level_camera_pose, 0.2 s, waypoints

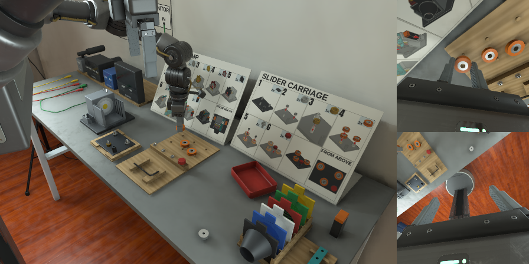R -108 204 562, 0 100 0, 40 0 -92, 110. L -70 633 998, 0 100 0, -6 0 -100, 34. Base. Camera 680, 0 55 83, 100 0 0
R473551390500600500540500408110 L482658499500600500494500400034 B500500500

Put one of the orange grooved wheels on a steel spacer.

L461650499500600501493501400026 B500500499
